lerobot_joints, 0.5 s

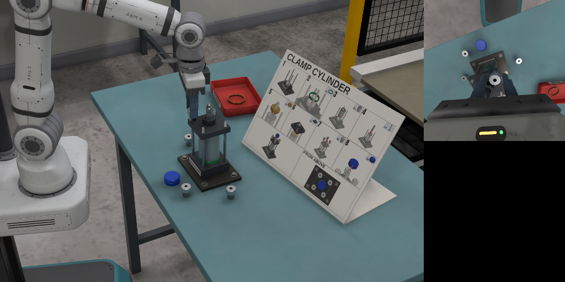R joints 10 3 106 0 71 165, 471 -76 191, 0 0 -100, -8 100 0, 35. Torso joints 390. Camera 336 -1386 1027, 12 81 -58, 99 -14 0
{"j1.pos": 10.5, "j2.pos": 2.6, "j3.pos": 106.3, "j4.pos": 0.1, "j5.pos": 71.1, "j6.pos": 164.7, "grip.pos": 32, "t1.pos": 390.2}

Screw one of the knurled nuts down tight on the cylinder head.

{"j1.pos": 10.4, "j2.pos": 2.7, "j3.pos": 106.3, "j4.pos": 0.1, "j5.pos": 71.1, "j6.pos": 127.5, "grip.pos": 32, "t1.pos": 390.2}
